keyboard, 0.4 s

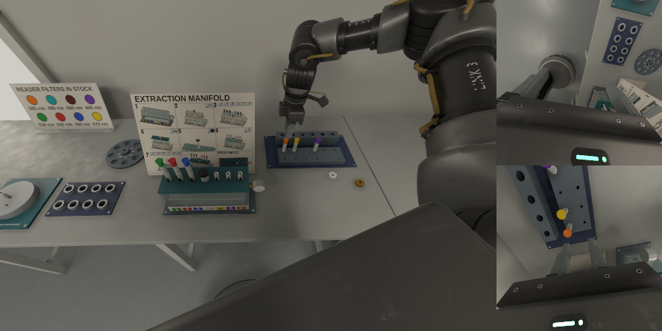R 144 465 522, 0 100 0, 2 0 -100, 33. L -525 241 118, 1 100 0, 3 0 100, 110. Base. Head -21 52. Camera 622, 0 79 62, 100 0 0

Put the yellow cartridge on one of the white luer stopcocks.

R> d39 f38 w23
